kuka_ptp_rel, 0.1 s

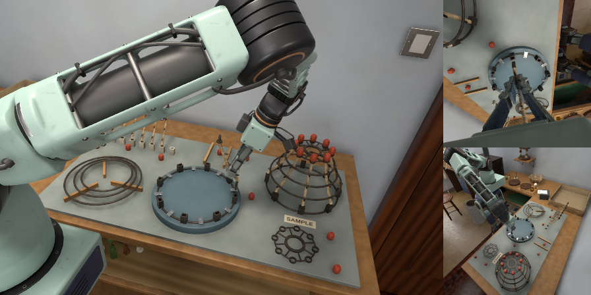R joints 65 63 47 84 -28 60 -106, 493 -237 153, 0 35 -94, -100 0 0, 7. Torso joints 424. Base. Camera -164 -320 686, 81 15 -57, 23 -97 8

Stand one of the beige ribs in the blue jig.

PTP_REL {A1 -0.01, A2 0.02, A3 -0.02, A4 0.03, A5 -0.01, A6 -0.05, A7 0.01}
GRIP(0.0)
